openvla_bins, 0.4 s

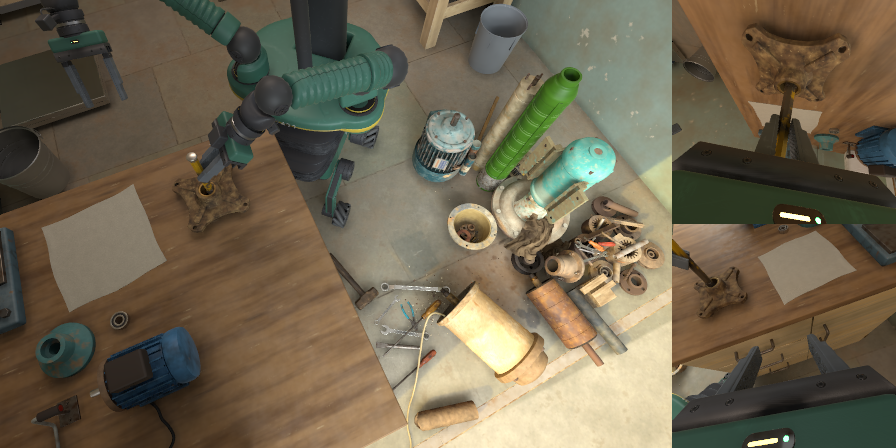R -568 -309 935, 18 85 49, -96 27 -11, 72. L -301 -118 860, -70 48 53, 34 87 -34, 18. Base. Camera 1687, 0 -37 -93

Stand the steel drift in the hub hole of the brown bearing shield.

128 128 128 128 128 128 166 128 128 128 128 128 128 128 128 128 128
